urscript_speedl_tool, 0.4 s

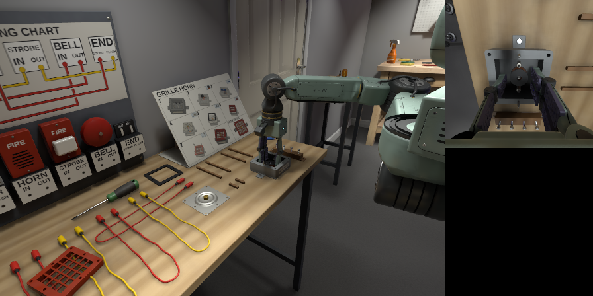R 141 409 741, 0 100 0, -76 0 65, 44. Base. Camera 449, -3 44 90, 100 6 0

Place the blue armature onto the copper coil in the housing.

speedl(in_tool([-0.059, 0.030, -0.126, -0.35, -0.18, 0.57]), a=5)
rq_move(161)
set_base([0.000, 0.000, 0.000])
